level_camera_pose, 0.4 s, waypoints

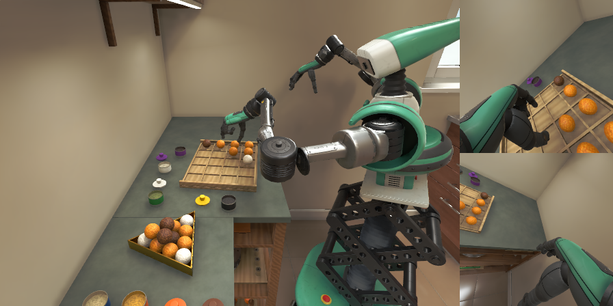R 343 294 1175, 0 100 0, -84 0 54, 96, tips 15 -12 123, 21 106 124, 4 106 125, -13 107 122, -28 104 102. L 2 433 938, -15 99 4, 96 15 -23, 34, tips 15 -13 125, 15 -80 126, 7 -44 74, -10 -40 66, -21 -39 60. Camera 544, 0 47 88, 100 1 0
R586573544500600500416500554096t500500500i500500500m500500500r500500500l500500500 L500608484485599504596515477034t500500500i500500500m500500500r500500500l500500500

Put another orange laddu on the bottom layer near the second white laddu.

L504618492486599504596514474034m500500499
